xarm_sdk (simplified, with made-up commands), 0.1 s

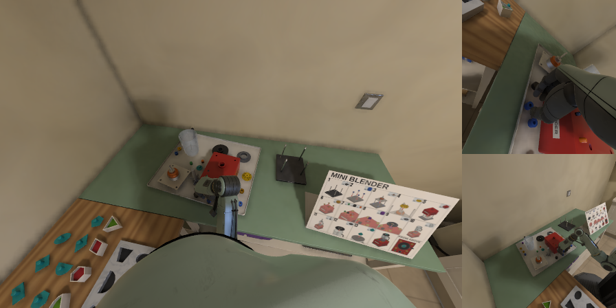R 446 -98 59, 6 -9 -99, 85 52 0, 26, tips 20 34 149, 31 78 150, 8 79 150, -14 49 80. Base. Head -29 49. Camera 98 -37 773, 57 -31 -76, -48 -88 0
arm.set_servo_cartesian([445.9, -97.7, 58.9, 179.9, 6.1, 121.3])
arm.set_gripper_position(189)
arm.move_thumb(19.8, 33.9, 148.7)
arm.move_index(30.8, 78.3, 149.7)
arm.move_middle(8.1, 79.0, 149.8)
arm.move_ring(-13.7, 48.8, 79.6)
base.move(0.0, 0.0, 0.0)
head.move(-28.6, 49.3)

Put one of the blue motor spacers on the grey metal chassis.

arm.set_servo_cartesian([445.9, -97.8, 55.8, 179.9, 6.1, 121.3])
arm.set_gripper_position(190)
arm.move_thumb(19.8, 33.4, 148.8)
arm.move_index(30.8, 77.6, 149.7)
arm.move_middle(8.1, 78.7, 149.9)
arm.move_ring(-13.8, 48.3, 79.7)
